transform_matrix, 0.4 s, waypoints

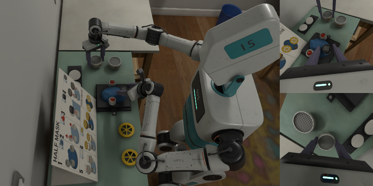R 603 -380 879, 0 0 -100, 80 61 0, 73. L 436 -168 930, 47 -47 -74, -71 -71 0, 55. Camera 480 571 1975, -10 -57 -82, -99 -1 13
right matrix: -0.606 0.795 0.002 0.603 0.795 0.606 0.000 -0.380 -0.001 0.001 -1.000 0.879; gripper: 0.073
left matrix: 0.525 -0.708 0.473 0.436 -0.527 -0.706 -0.473 -0.168 0.668 -0.001 -0.744 0.930; gripper: 0.055

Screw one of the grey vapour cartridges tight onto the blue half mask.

right matrix: -0.620 0.785 0.001 0.602 0.785 0.620 0.000 -0.378 -0.001 0.001 -1.000 0.892; gripper: 0.063
left matrix: 0.525 -0.708 0.472 0.436 -0.527 -0.707 -0.472 -0.164 0.668 -0.001 -0.744 0.943; gripper: 0.095
